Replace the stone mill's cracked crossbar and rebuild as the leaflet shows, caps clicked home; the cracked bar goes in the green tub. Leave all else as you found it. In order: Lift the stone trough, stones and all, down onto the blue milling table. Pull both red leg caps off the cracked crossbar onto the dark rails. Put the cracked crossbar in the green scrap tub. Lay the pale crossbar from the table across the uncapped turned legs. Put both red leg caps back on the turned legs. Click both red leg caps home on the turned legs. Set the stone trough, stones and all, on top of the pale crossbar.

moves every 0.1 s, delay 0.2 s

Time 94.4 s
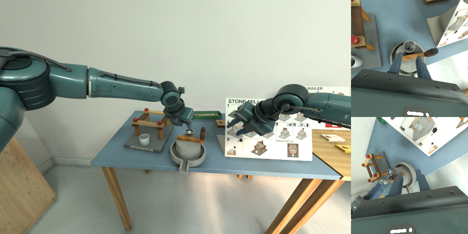C527 R558568357475578557577552462036e621527269 L513572371532582547583500444036e433509306

R498506502502499502500 L493504500498496492500
R495513504505499505500 L485510499496492483500
R491524507508499508500 L476517499494488476500
R489531509510498510500 L473520498493486472500e455518493
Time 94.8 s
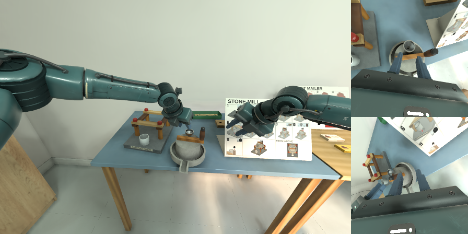C527 R558570358473577558576554464036e621528269 L510573371536580547585492448036e431510307

R489538510511497512500 L470525497493485470500e452527491
R489540511513497514500 L471526497494485471500e451543491
R490540510514497514500 L473528497495485472500e450562488
R490539509513497514500 L474530498495484473500e456573484
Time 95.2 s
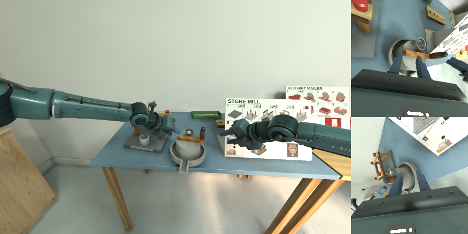C527 R553584362460562567567570476036e624536268 L499583370556566550583454468036e412518304

R489533508511497512500e500528499 L477531500496485475500e467572480
R489527508508498508500e493540502 L482530503498487479500e479566479
R487524507506498506500e491546500 L487531503499489481500e489562480
R491520507e491539499 L496527505499492486500
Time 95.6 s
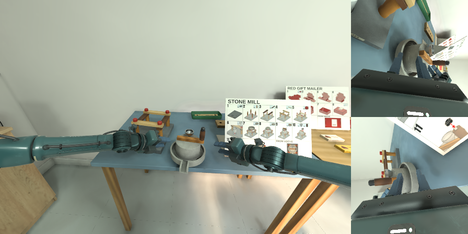C527 R547600366446540574553585493036e623556269 L488597370566544561561422490036e392553295

R492510506502500502500 L503520505499495491500
R496506503 L504511503
L501504501500499499500
R500500500
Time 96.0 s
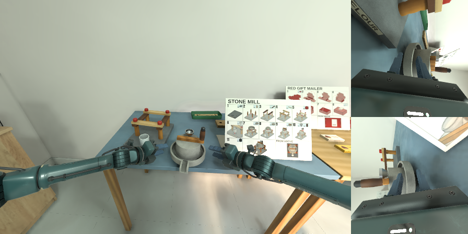C527 R544606368444535575550587496036e619567269 L488606371566536566550413496036e392569291

hold
hold
R498500500 L502500500
R492502502 L508503503
R486505505 L514506506499500500500
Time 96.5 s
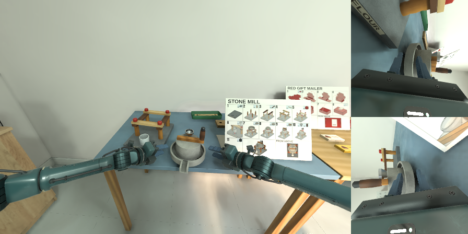C527 R544606368444535575550587496036e619567269 L488606371566535566550413496036e393569291

R484506507 L515506507
R487504506499500499500 L512504506
R489503505 L511504505
R491503506 L510503504
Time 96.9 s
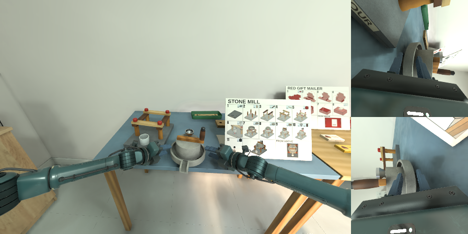C527 R539608370444536575550587496036e615571273 L493608374566536566550413497036e398571295

R494503504 L506502503
hold
hold
R500500500500500500464 L501500499500500500464
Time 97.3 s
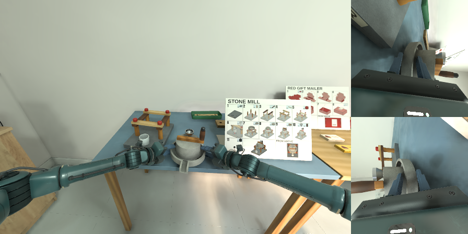C527 R535609372444536575550586495036e613572275 L496609375566536566550413497036e400573296

hold
hold
R499497500
hold
